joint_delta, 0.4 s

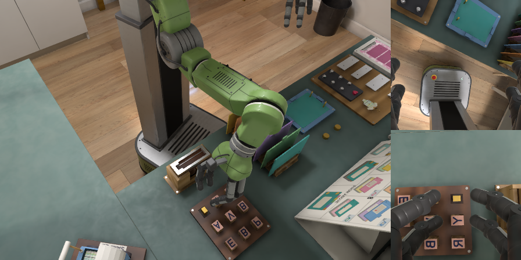R joints 19 7 7 89 16 -125 -143, 423 -443 122, -15 -45 -88, -95 32 0, 34, tips 18 -25 147, 18 25 147, -18 25 147, -18 -25 147. L joints 5 -48 51 120 142 137 -133, 347 161 257, 28 -21 -94, 10 -97 24, 126, tips 18 74 147, 18 -74 147, -18 -74 147, -18 74 147. Torso joints 828. Base. Camera 559 -724 805, -33 49 -81, 82 57 1

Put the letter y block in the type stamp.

R500506480473465558474501t500500500i500500500m500500500r500500500 L500499500501500500500500 B500500500
